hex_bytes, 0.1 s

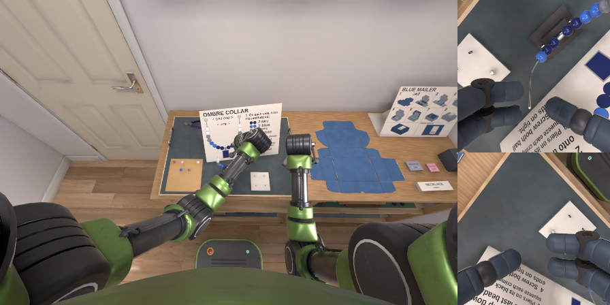R 277 742 377, 0 100 -1, -68 0 -74, 20, tips 0 -19 129, 12 18 131, -12 18 131. L 61 793 430, 0 100 0, -66 0 75, 17, tips 0 18 128, 12 -16 130, -12 -16 130. Base. Camera 1769, 0 87 50, 100 0 0

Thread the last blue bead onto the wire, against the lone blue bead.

800800800800800800D6B8008008008008008008008008008008017E1800800800D70800800800800800800800800800800800800
